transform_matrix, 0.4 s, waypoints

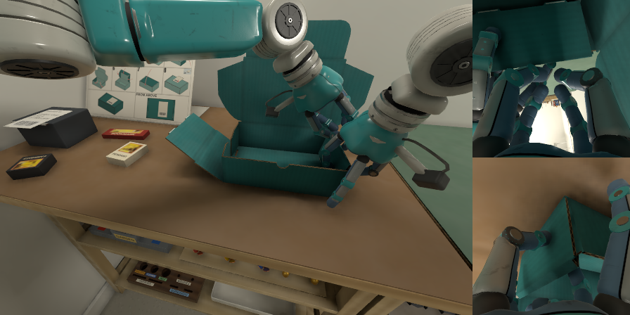R 473 -114 39, 26 16 -95, 24 94 22, 9, tips 0 -8 119, 75 0 122, 0 15 122, -75 0 122. L 531 -109 103, 13 -66 -74, 76 54 -35, 14, tips 0 14 123, 14 0 123, 0 -14 123, -14 0 123. Base. Head 13 34. Camera 162 19 258, 81 18 -56, 22 -98 0
right matrix: -0.933 0.244 0.264 0.473 0.292 0.944 0.157 -0.114 -0.211 0.224 -0.952 0.039; gripper: 0.009; thumb: 0.000 -0.008 0.119; index: 0.075 0.000 0.122; middle: 0.000 0.015 0.122; ring: -0.075 0.000 0.122
left matrix: -0.632 0.765 0.127 0.531 0.518 0.538 -0.665 -0.109 -0.577 -0.355 -0.736 0.103; gripper: 0.014; thumb: 0.000 0.014 0.123; index: 0.014 0.000 0.123; middle: 0.000 -0.014 0.123; ring: -0.014 0.000 0.123
base: 0.000 0.000 0.000
head: 0.220 0.599

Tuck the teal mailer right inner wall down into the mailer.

right matrix: -0.933 0.245 0.262 0.473 0.292 0.943 0.158 -0.114 -0.208 0.224 -0.952 0.037; gripper: 0.000; thumb: 0.000 0.005 0.111; index: 0.076 0.000 0.122; middle: 0.000 -0.009 0.106
left matrix: -0.628 0.769 0.119 0.530 0.524 0.531 -0.666 -0.113 -0.576 -0.356 -0.736 0.098; gripper: 0.005; thumb: 0.000 0.010 0.123; index: 0.009 0.000 0.123; middle: 0.000 -0.010 0.123; ring: -0.008 0.000 0.123
